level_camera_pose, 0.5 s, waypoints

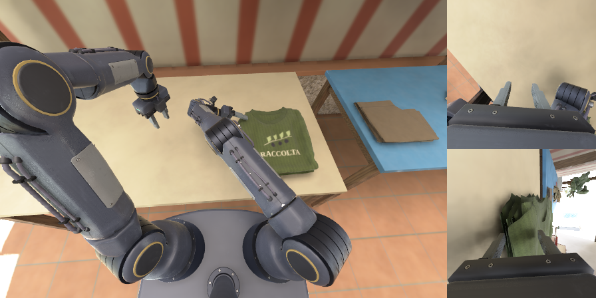R 83 669 552, 89 46 5, 46 -89 2, 69. L -230 511 433, 0 100 0, 52 0 85, 44. Base. Camera 733, 0 86 52, 100 0 0
R521667388589546505546411502069 L442628358500600500552500585044 B500500500

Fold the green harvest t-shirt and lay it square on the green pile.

R522666388589545505545411503024
